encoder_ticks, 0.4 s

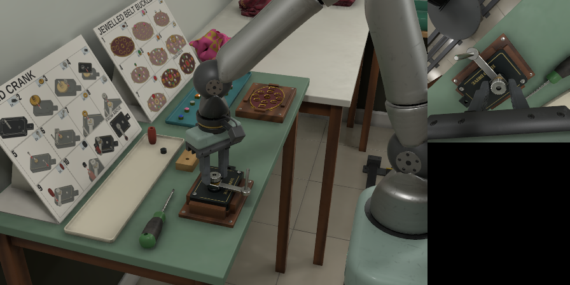R joints 18 16 35 120 -12 48 -121, 440 92 82, 0 0 -100, 57 82 0, 34. Torso joints 463. Camera 129 976 729, 28 -81 -52, -95 -32 -1
2253,2226,2447,3417,1911,2590,673,34,463

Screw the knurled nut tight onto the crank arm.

2293,2235,2495,3416,1888,2594,428,0,463
